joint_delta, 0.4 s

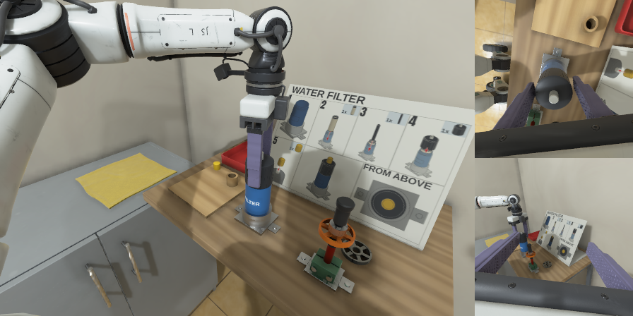R joints 68 134 -41 121 7 55 -49, 317 -306 381, 66 74 -14, 71 -68 -20, 128. L joints 131 37 -121 85 -58 90 144, 495 242 141, 0 0 -100, 96 27 0, 72. Torso joints 261. Base. Head 35 30. Camera 144 52 396, 71 50 -49, 58 -82 0

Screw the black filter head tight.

L501500500501499500500480 B500500500
